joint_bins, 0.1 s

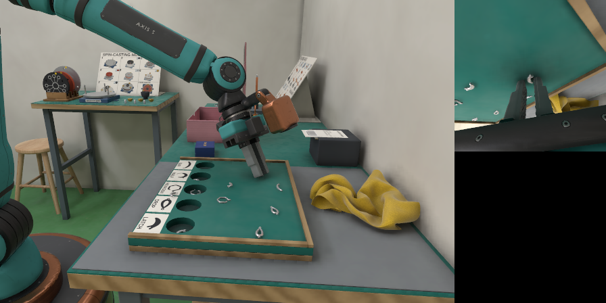R joints -28 3 115 -32 45 68, 683 238 39, 48 -17 -86, 34 94 0, 13. Camera 870 -389 303, -37 87 -32, 92 40 1

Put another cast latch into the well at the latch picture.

128 128 128 128 128 128 23
